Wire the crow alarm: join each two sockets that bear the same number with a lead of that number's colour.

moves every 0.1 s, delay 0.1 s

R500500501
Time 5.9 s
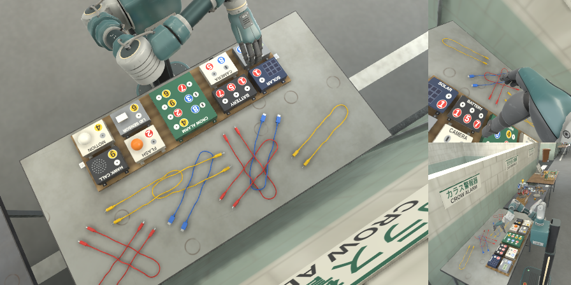C576 R529710385500600500557500418096t515488623i521606624m504606625r487607622l472604602e453673350

Rm500498500
Ri498500500m500481499r500489501l500498501
Ri496500500m500456485r500458494l502476507
Ri495500500m502444462r502436467l506446496
Rm502457456r503448447l507438468
Ri498500500m502481468r502476454l504461454
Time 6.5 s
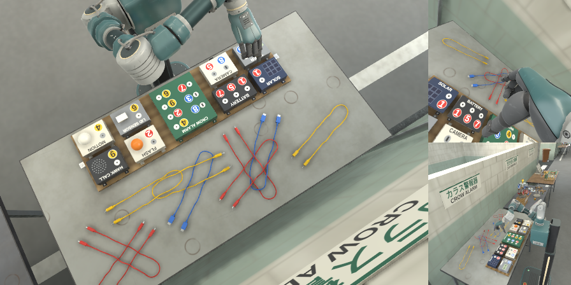C576 R529710385500600500557500418077t515488623i517605624m505554601r488551604l476565606e453673350

Rm501495486r501496475l502487462
Rm500499493r500500493l500501484
Ri499499500m500500495r500500496l501500495
R497504497t500506501i499494501l501500497e495499497
R493510490500501499500t500511501i500489501r500500499e486496493
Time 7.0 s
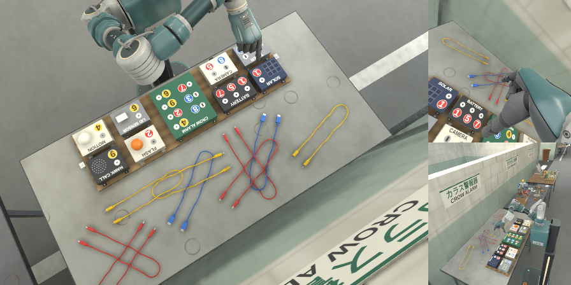C576 R529710385500600500557500418071t515488623i515604624m506543575r490540567l479539561e453673350

R489517482502505496500t500512501i500486499l500500499e477494488
R485523476504510493500t500511499i500487493e472496484
R483526473505516491500t500510494i500487486e474504482
R484527474504520490500t500512486i501488484
R487525478503523491500t500511484i501490489
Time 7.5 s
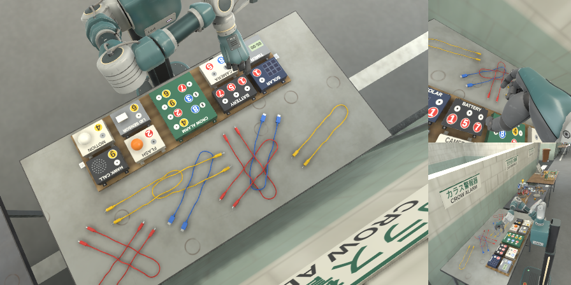C576 R522721373511599505541500409042t515506621i515582615m506544574r490540566l479539560e442671343

R489523481502524492500t501510488i502490496
R490521484501524493500t501511494i501490500
R490520485500524494500t501510498i500495500
R493514490500518496500t501510499i500495500
R498506497500509499500t500504498i501494497m500500499r500500499l500500499
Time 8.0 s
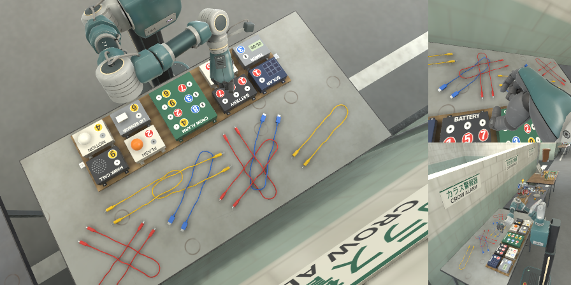C576 R517733363526597500499500400018t517523607i517569608m506544574r490540566l479539560e439677339

Rt500496500i501497500m501500500r500501500l501500500
Rt500499500i500499500m500500501
Rt501502501m500500501r500500501
hold
Rt500504499i500496499m500500499r500500499
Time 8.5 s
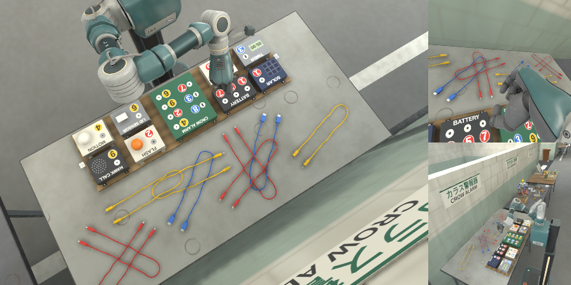C576 R517733362526596499495500400014t517526607i517565608m506543575r490540566l479539560e440677339

R500500503t501511495i502489495m500500497r500500497l500500498
Rt500501500i500501500m500500499r500500499l499500500
Rm500500501r500500501
R501499502l500500501
hold
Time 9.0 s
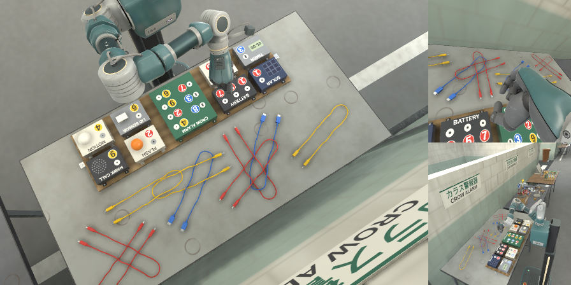C576 R517733363526597499495500400009t518530606i518564607m506543574r490540566l478539559e441677339

B501501500
R500500501 B507509500
B516521500
B525532500
B528537501
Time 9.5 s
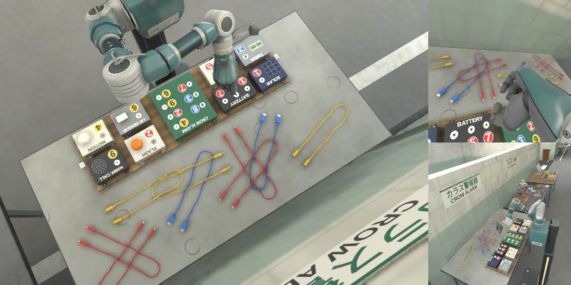C576 R523733362527596499495500400011t518529607i518566608m506543574r490540566l479539560e446677339

B525533501
B517522500
hold
hold
hold
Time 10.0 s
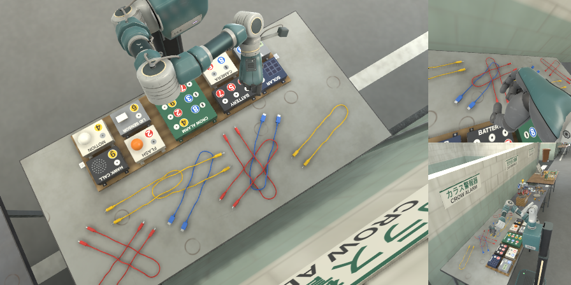C576 R541734362526597499495500400011t518529607i518566608m506543574r490540566l479539560e463677338

hold
hold
hold
hold
hold
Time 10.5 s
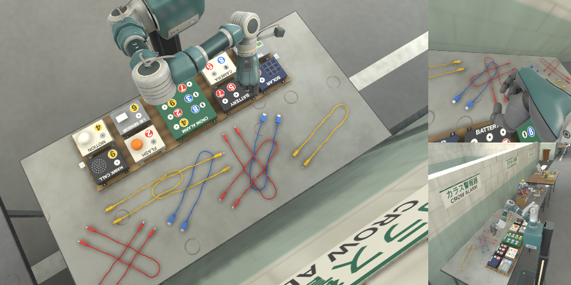C576 R539733361526597499495500400011t518529607i518566608m506543574r490540566l479539560e462677338

hold
R497508496499511498500e504496504
R493516490499523496500e508493508
R492518488499528495500e512496509
R493518489498529496500e514493512
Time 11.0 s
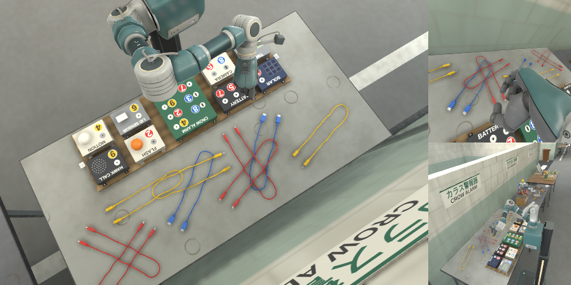C576 R537738358529595492474500403011t518529607i518566608m506543574r490540566l479539560e464676339

R493517490498529497500e516497511
R494516491498528497500e517497512
R494516491498528497500e518498513
R495515492497528498500e518504510
R495515493497528498500e517515504
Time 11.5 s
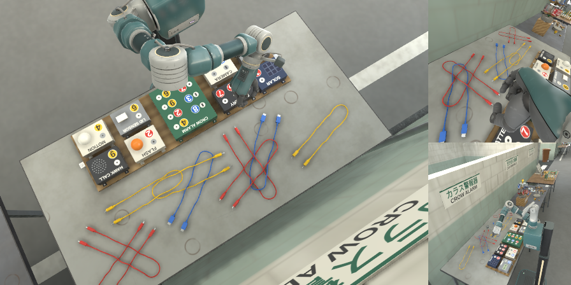C576 R534747351526593474429500430011t518529607i518566608m506543574r490540566l479539560e472673346

R496515493498528499500e515525497
R496515493498528499500e513536491
R496515493498529499500e511540489
R496514494497529499500e510530495
R496513495497528500500e510516502
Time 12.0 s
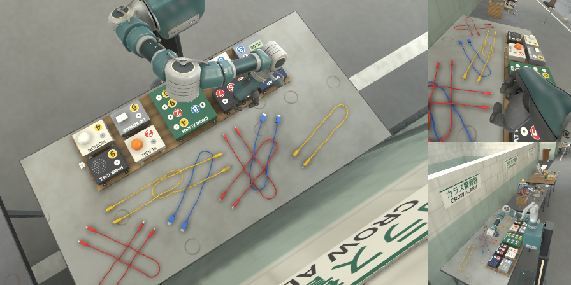C576 R531755346510591461403500476011t518529607i518566608m506543574r490540566l479539560e480688344

R496513495498528500500e511511505
R497513495498528500500e509510505
R498514495498528500500e509513504
R498513495498528500500e508513503
R498513495499528500500e507514502
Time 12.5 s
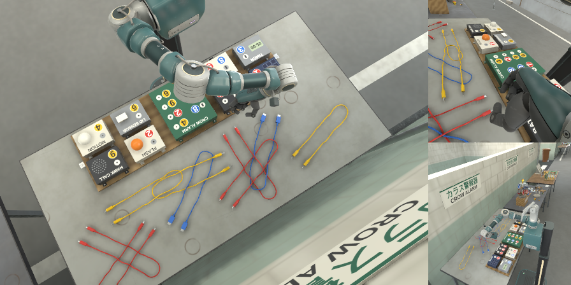C576 R529762343487590457404500528011t518529607i518566608m506543574r490540566l479539560e485695346

R497512495499528500500e505515500
R497512495499528500500e504516499
R497512495499528500500
R498512496499528501500
R498512496499528501500
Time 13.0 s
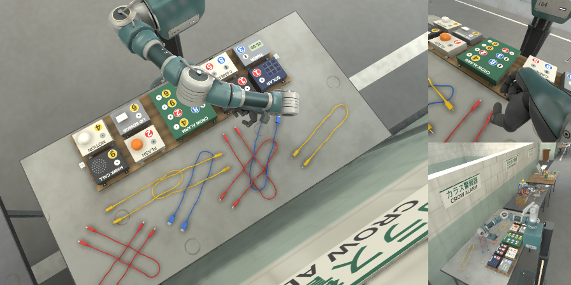C576 R527769340466589468432500573011t518529607i518566608m506543574r490540566l479539560e487702345

R498512497499528500500e493523491
R498512497499528500500e490526489
R498512496499528501500
R498512496500528501500
R498512497500528500500e482518488
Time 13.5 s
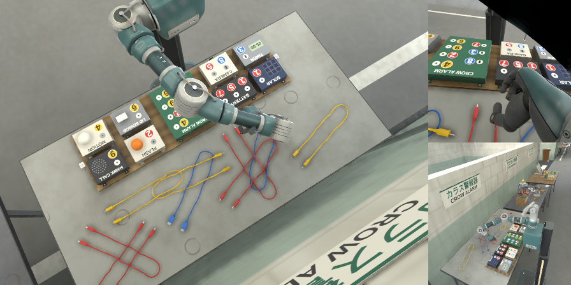C576 R526775338453587489478500597011t518529607i518566608m506543574r490540566l479539560e483714341

R498512498500528500500
R498512498500528500500
R499511498500528500500
R499510498500529500500e470510485
R498511499500529500500
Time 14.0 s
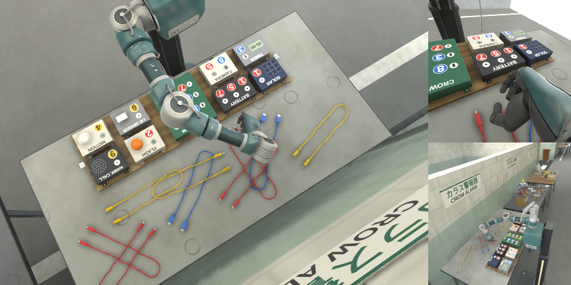C576 R525782337453587515530500595011t518529607i518566608m506543574r490540566l479539560e472720333

R498511499500528500500
R499511499500528500500
R499511499500529500500
R499511499500528500500
R499512500500521500500
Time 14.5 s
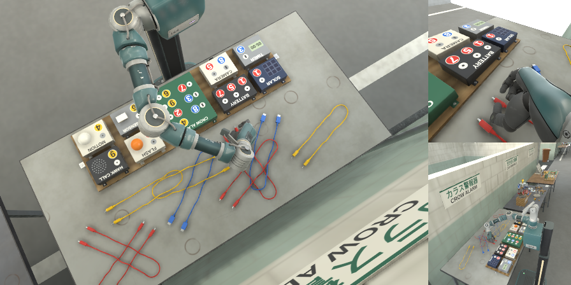C576 R525788337466587537574500567011t518529607i518566608m506543574r490540566l479539560e453724325

R499512501500514500500
R500508501500508500500
hold
R500500501
hold
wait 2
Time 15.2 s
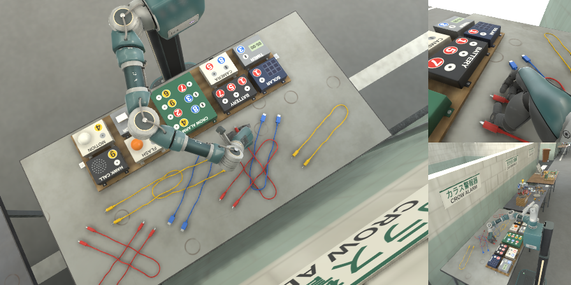C576 R525792337474586543585500552011t518529607i518566608m506543574r490540566l479539560e444726323

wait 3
R501500501
R503501502499500500500
R505502503
R505502503
R505502502
R504502502
